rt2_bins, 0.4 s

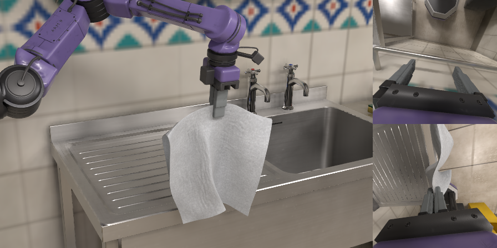R -34 -683 285, 13 0 -99, -99 -1 -13, 7. L 553 -5 351, 0 0 -100, 0 100 0, 94. Camera -1068 -110 683, 85 -40 -34, -43 -90 0

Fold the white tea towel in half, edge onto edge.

0 112 128 69 129 107 128 241 128 128 128 128 128 128 0
